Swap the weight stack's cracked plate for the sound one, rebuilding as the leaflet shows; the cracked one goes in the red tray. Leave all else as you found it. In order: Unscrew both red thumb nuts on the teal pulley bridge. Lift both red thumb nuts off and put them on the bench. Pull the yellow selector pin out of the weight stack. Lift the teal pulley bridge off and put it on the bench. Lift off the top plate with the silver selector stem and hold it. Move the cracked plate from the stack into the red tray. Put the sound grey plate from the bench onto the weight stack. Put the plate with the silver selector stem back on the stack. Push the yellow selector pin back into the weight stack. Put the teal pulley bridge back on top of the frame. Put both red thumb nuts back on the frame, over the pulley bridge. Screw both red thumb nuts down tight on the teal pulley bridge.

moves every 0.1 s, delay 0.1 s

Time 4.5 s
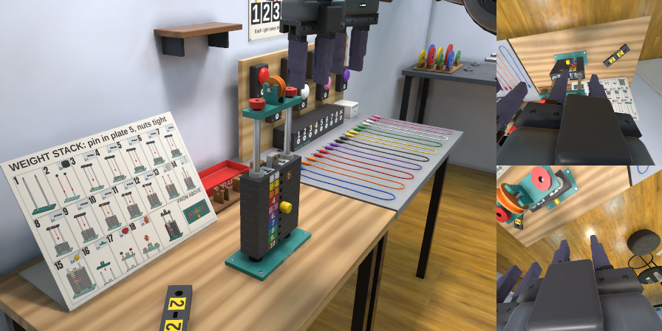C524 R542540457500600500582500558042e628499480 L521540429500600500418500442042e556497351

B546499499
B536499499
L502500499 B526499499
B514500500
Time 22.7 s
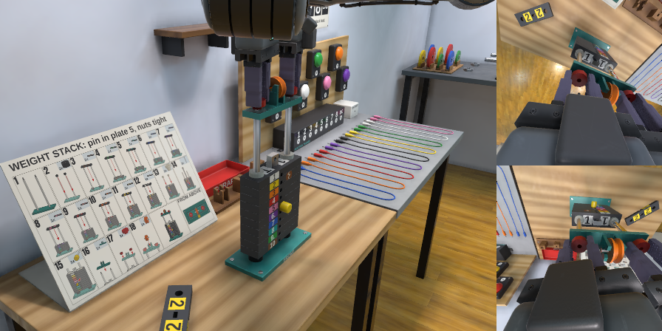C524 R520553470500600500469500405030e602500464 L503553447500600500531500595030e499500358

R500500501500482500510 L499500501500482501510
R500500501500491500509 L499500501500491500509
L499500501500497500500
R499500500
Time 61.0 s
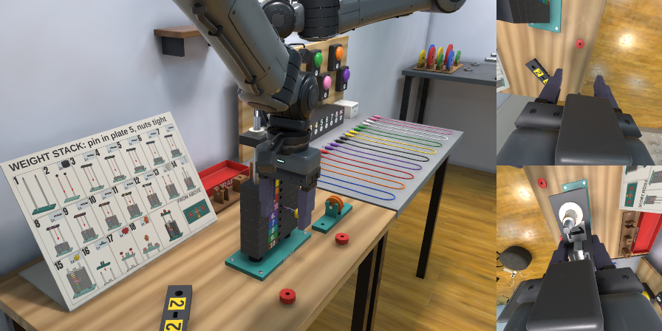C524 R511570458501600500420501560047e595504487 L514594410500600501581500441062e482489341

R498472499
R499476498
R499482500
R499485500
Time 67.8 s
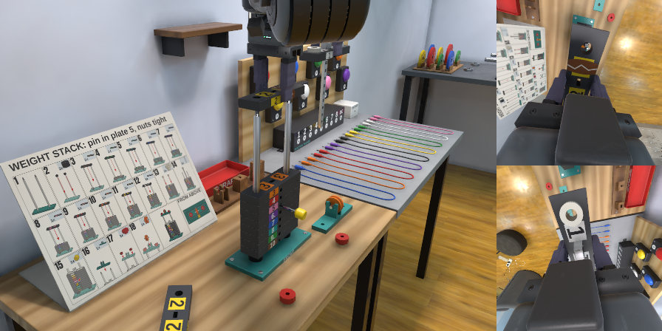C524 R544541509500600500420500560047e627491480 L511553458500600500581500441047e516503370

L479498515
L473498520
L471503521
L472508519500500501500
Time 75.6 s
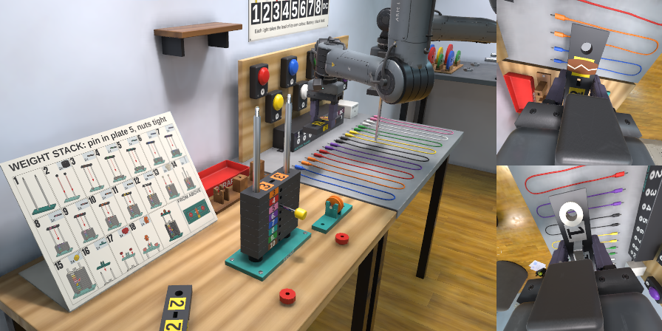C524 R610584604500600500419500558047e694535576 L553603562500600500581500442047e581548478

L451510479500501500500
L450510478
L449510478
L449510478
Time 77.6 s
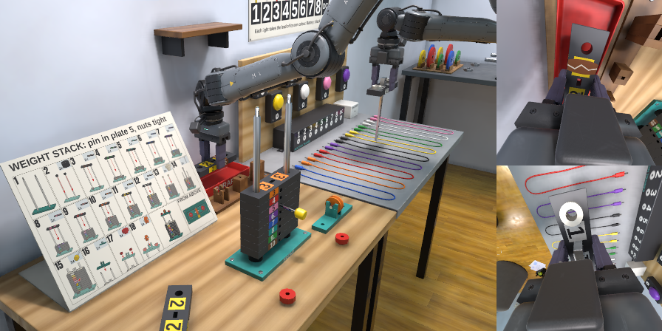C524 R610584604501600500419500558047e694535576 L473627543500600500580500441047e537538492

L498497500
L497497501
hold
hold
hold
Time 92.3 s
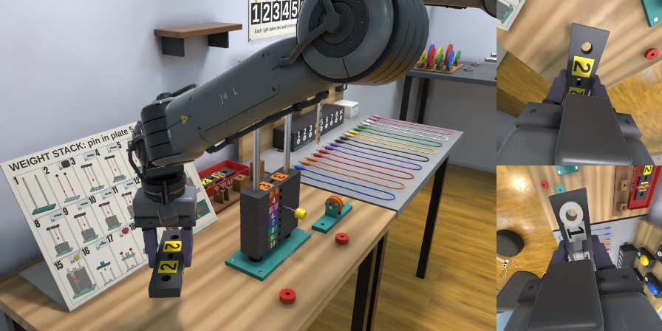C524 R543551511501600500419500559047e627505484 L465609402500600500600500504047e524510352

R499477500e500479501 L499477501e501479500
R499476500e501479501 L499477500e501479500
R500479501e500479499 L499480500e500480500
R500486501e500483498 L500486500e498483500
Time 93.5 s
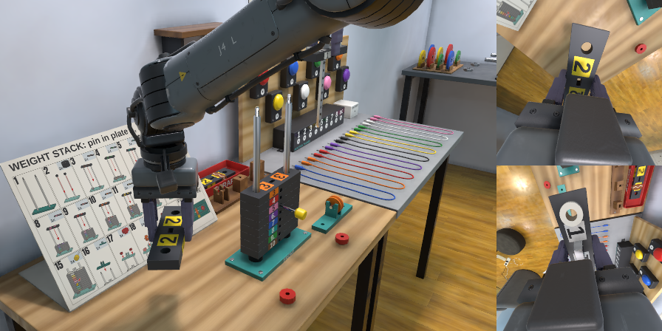C524 R543541511500600500419500559047e626492482 L467597403500600500600500500047e523496352

L533476511500520500500
L540472514501523500500
L543470516501525500500
L543469518500524500500
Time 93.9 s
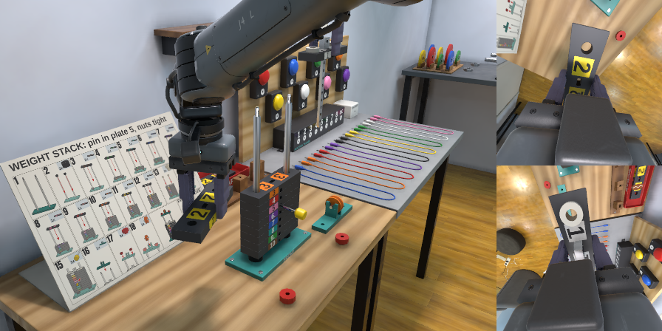C524 R544541511501600500419500559047e626492482 L483587408500600500595500469047e524491342

L542469520500522500500
L538468525501516500500
L533467530501510500500
L529466535
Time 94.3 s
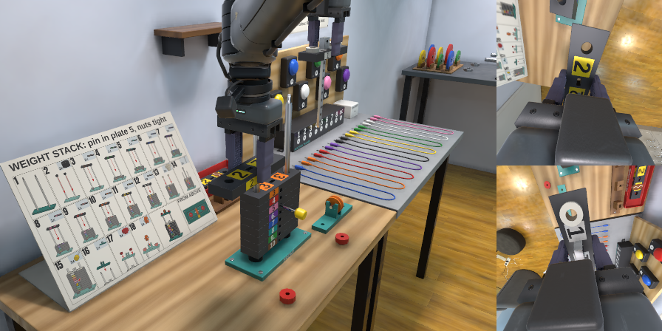C524 R543541511501600500419500559047e626492482 L500574417499600500582501443047e514487334

L527465537500501499500
L525465538
L525466539
L520469540
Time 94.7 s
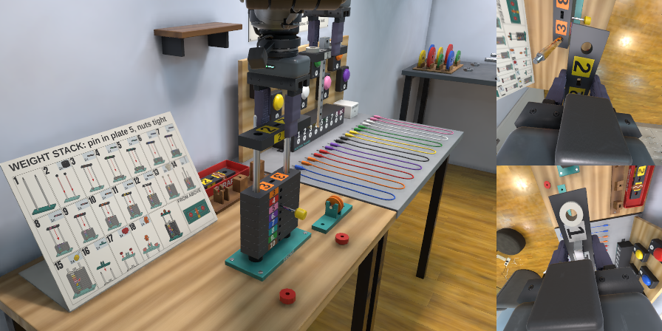C524 R544541511501600500419500559047e626492482 L512560433500600500581500441047e506493342

L513473542501500500500
L500483543
L488493540
L485497532
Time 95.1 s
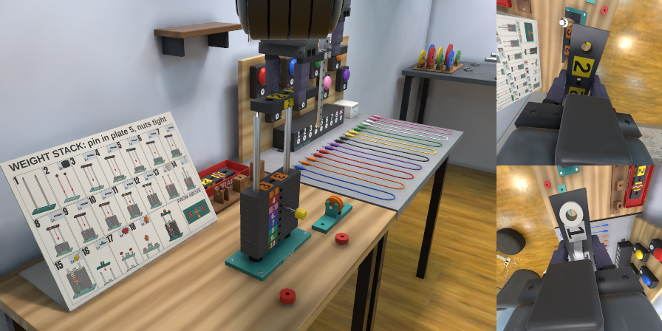C524 R544541511501600500419500559047e626492482 L515552450500600500581500441047e507500358

L488498522
L493498512
hold
hold
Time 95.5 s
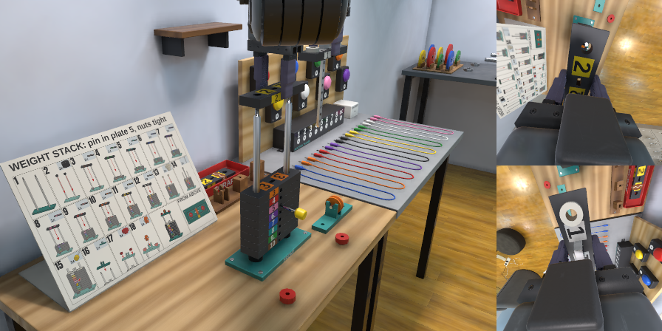C524 R543541511500600500419500559047e626492482 L511552459500600500581500441047e510503368

hold
L499501501
L500506501
L500509500499501500500
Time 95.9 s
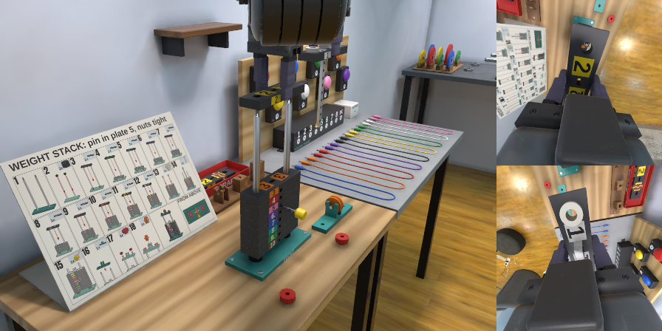C524 R543541511500600500419500559047e626492482 L511554458500600500581500441047e510503368

L500510500
L499509501
L499506501
L500502501
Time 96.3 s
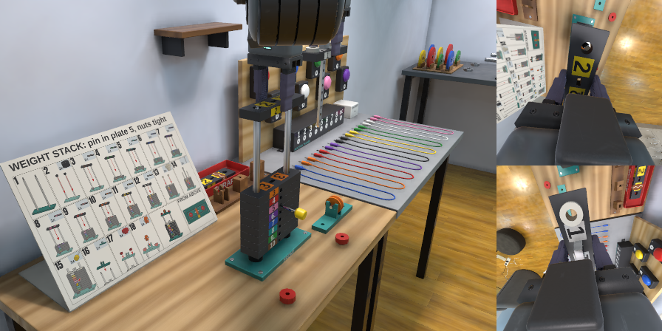C524 R543541511500600500419500559047e626492482 L511559458500600500581500441047e509503368

hold
hold
hold
L499504501
L500513501
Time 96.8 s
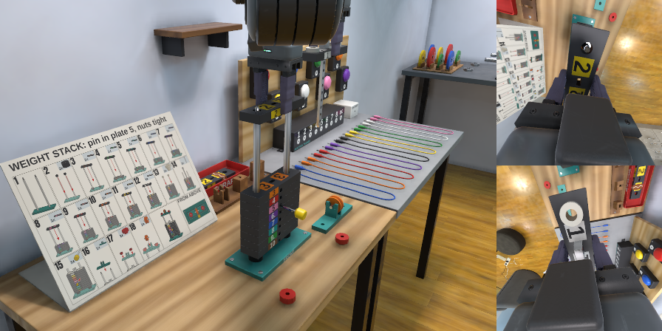C524 R543541511500600500419500559047e626492482 L511560458500600500581500441047e509503368

L500523501
L500530501
L499534500
L499535500
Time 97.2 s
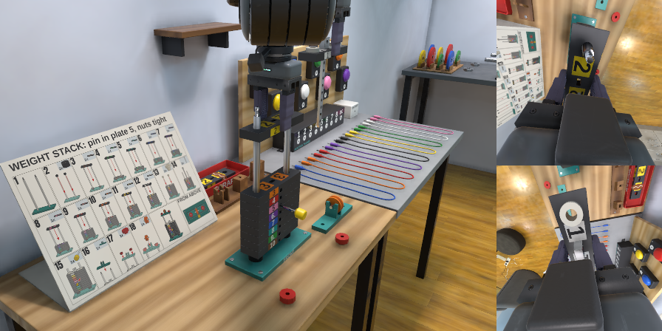C524 R543541511501600500419500559047e626492482 L511571459500600500580500441047e507503369

L500534501
L500534501
L500530501
L500525501e502501509
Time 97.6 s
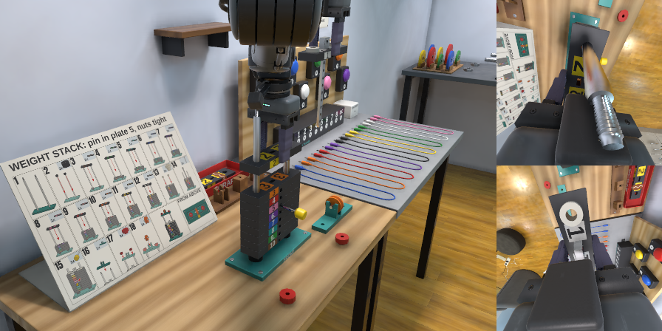C524 R543541511501600500419500559047e626492482 L511588458500600499581500441047e505504373

L500518501
L500515501500500500515
L499508501
hold
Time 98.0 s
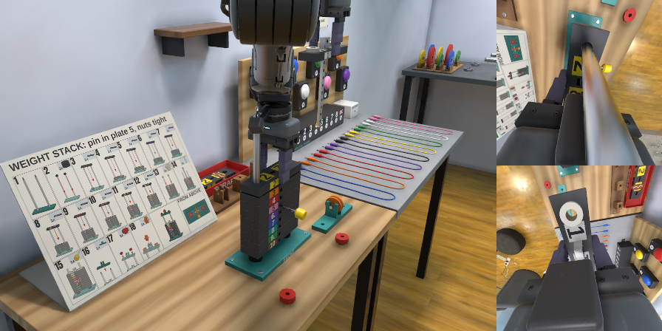C524 R544541511501600500419500559047e626492482 L511598458499600500581500441047e505504377

L499502500500500499500
hold
hold
L499500500
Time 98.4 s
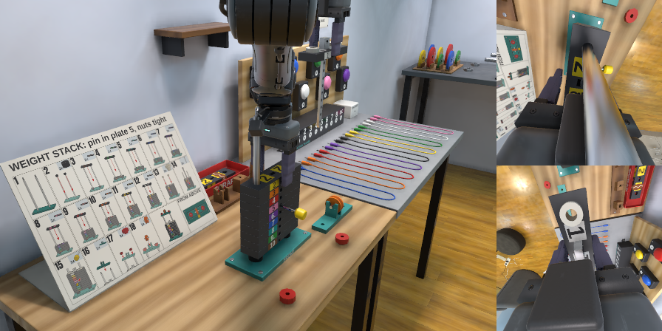C524 R544541511501600500419500559047e626492482 L511599459499600500581501441062e505504377

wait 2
L500491500
R498496500 L501483498
R494497495 L508481490
R488498488 L517484480
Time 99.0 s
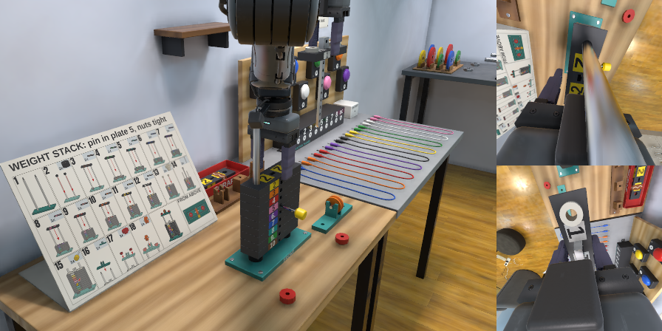C524 R543541511500600500419500559047e626492482 L511594458500600500581500441062e505504375

R479500477 L526491470
R470500470 L530498465501498500494
R466501466 L528504468503492498500
R465501465e469514521 L523509477505485496486
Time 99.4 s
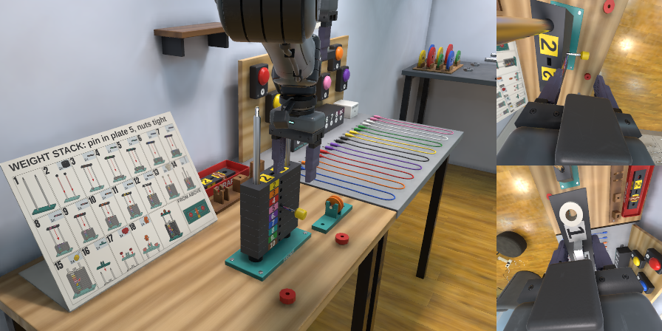C524 R533542500501600500419500559047e622494491 L523591445500600501582501443062e503502364

R464501464e465514516 L516512489507478495500
R464501464e461514509 L509514497508474495492
R464501463499501501500e460513503 L505514502509473494500
R465500463 L505514503510473494492
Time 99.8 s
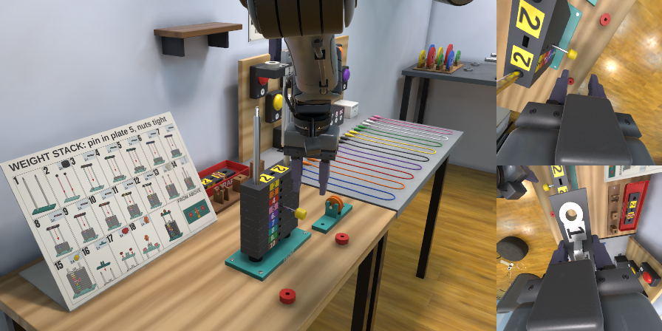C524 R518545484501600500419500559047e607500498 L529596441505599513597498474040e510499356

R471500464 L505514502510473494500
R480500465 L504514502509473494492
R494499467 L504514502509473494500
R504498470 L505514502509473495492
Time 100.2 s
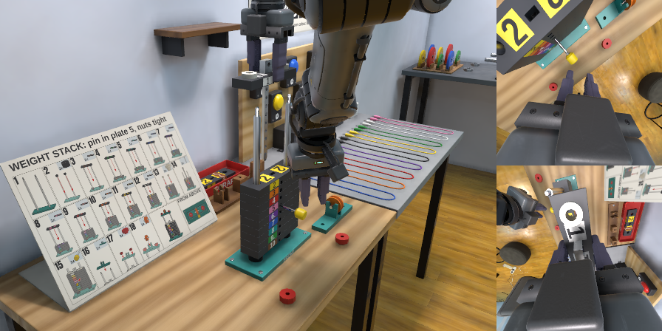C524 R507547468500600500420500560047e592504497 L531603442506595529598490515024e521497353

R509498476 L505514501509473495500
R508498482 L503513501510473494493
R504497490 L502513502510473494500
L503513501509474495500
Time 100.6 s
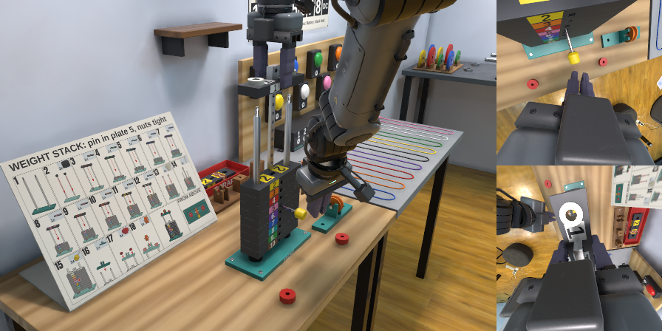C524 R511548459500600500420500560047e591504498 L533609442498590544583477551008e531495354

L503512501508476495500
L502510500507480496492
L500507500505485497500
L500504500503491498500
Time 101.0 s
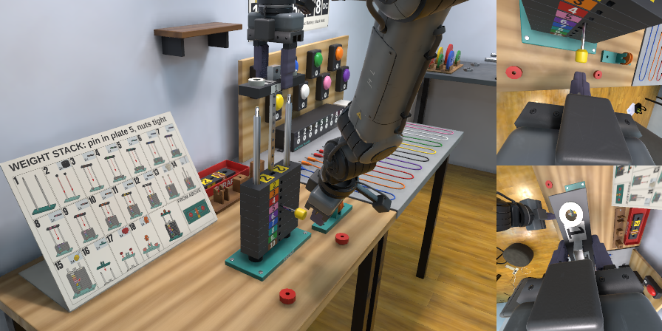C524 R511548458500600500420500559047e591504497 L534614442488585552560465572000e539495359

L500502500501496499500
L500501500500499500500
hold
hold
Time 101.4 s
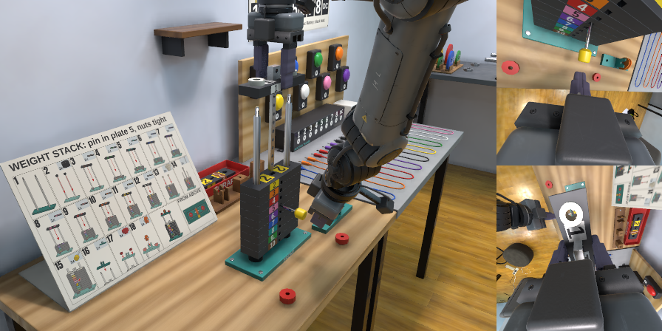C524 R511548458500600500420500559047e591504497 L534615442486584552555463575000e541495361

R501497500
R502499500
R502502500
R500506500
R499510501
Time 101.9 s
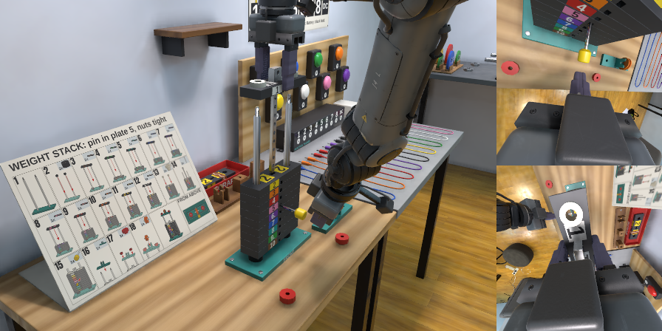C524 R512549458500600500420500559047e592504497 L534615442486584552555463575000e541495361

R499512501
R499512500
R499511500
R500509500
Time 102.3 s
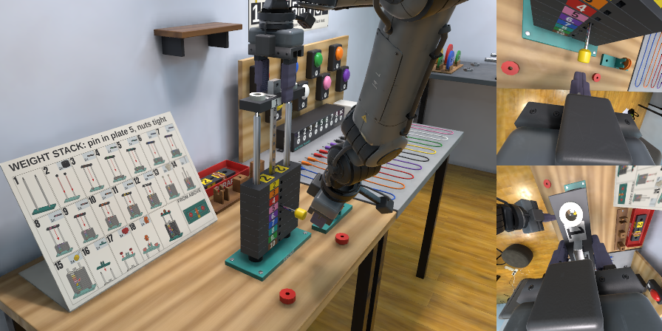C524 R511555459500600500420500560047e593504496 L534615442486584552555463575000e541495361

R500508501
R499503500
hold
hold
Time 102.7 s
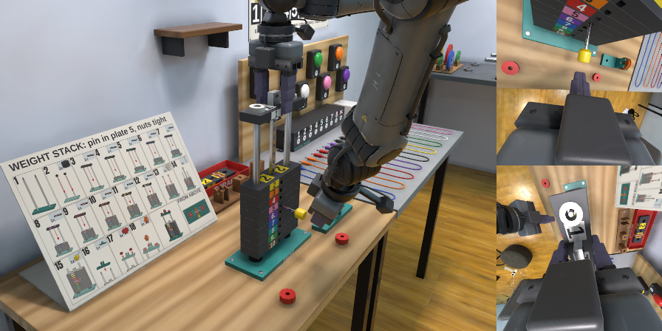C524 R511560459500600500420500559047e594504494 L534615442486584552555463575000e541495361

hold
R500504501
R500512501
R500520500
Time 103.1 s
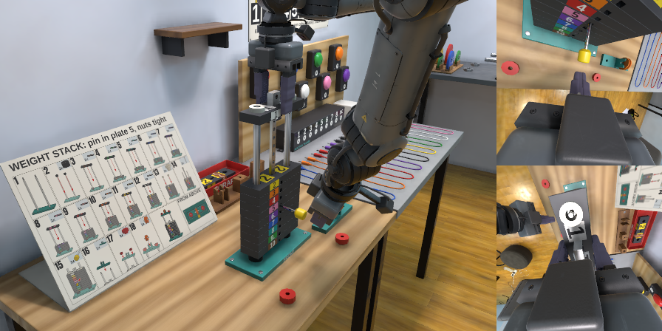C524 R511561459500600500420500559047e594504494 L534615442486584552555463575000e541495361

R500524499
R500527500
R500527501
R500526500
